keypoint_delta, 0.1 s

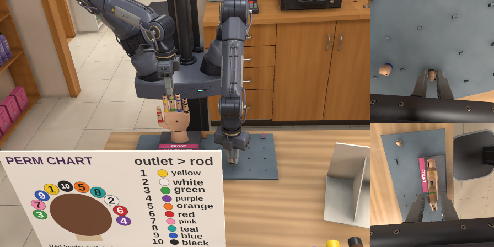R -116 678 1171, 0 100 -1, 11 1 99, 29. L 85 909 1037, 0 100 1, 89 0 -46, 16. Camera 1737, -5 58 81, 100 9 0

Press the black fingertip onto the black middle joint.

R500490501 L500489500486500507514500493
